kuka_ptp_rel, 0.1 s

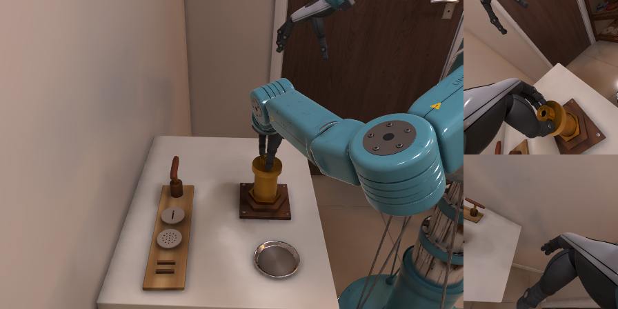R joints 76 27 -75 115 41 -97 79, 468 -67 290, 0 0 -100, 100 0 0, 96, tips 15 -13 123, 21 106 124, 4 106 125. L joints 50 55 -67 102 78 -48 -24, 445 202 136, 1 1 -100, -47 88 1, 36, tips 15 -22 125, 24 -72 126, 6 -72 125. Torso joints 409. Base. Camera 208 888 657, 35 -74 -58, -90 -44 1

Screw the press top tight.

R: PTP_REL {A1 -0.08, A2 0.03, A3 -0.04, A4 -0.02, A5 -0.07, A6 0.08, A7 0.00}
L: PTP_REL {A1 -6.76, A2 -2.06, A3 7.14, A4 3.29, A5 -11.35, A6 -4.52, A7 12.53}
L: GRIP(35.5)
